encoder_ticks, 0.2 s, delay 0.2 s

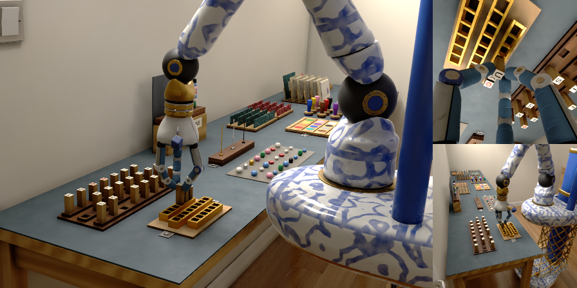R joints -29 24 -11 124 8 32 12, 415 124 70, 2 0 -100, 100 0 2, 10, tips 0 -24 147, 7 4 146, -7 4 146. Torso joints 519. Base. Camera -155 1070 482, 43 -86 -28, -89 -46 4
1715,2316,1917,3462,2144,2407,2183,10,0,-24,147,7,4,146,-7,4,146,519,0,0,2048

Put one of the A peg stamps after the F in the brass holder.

1716,2325,1920,3467,2147,2391,2182,0,0,-22,146,5,3,145,-6,3,145,519,0,0,2048
